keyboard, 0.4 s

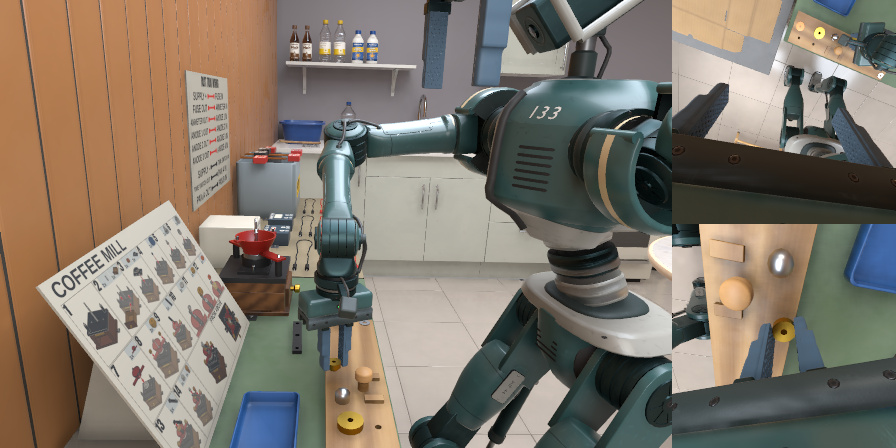R 8 414 668, 0 100 0, -91 0 -41, 22. L 112 -25 450, 0 100 0, -16 0 99, 110. Base. Camera 1224, 1 26 96, 100 -3 0

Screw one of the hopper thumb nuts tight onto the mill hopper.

R> a32 r33 w65 q15 x22
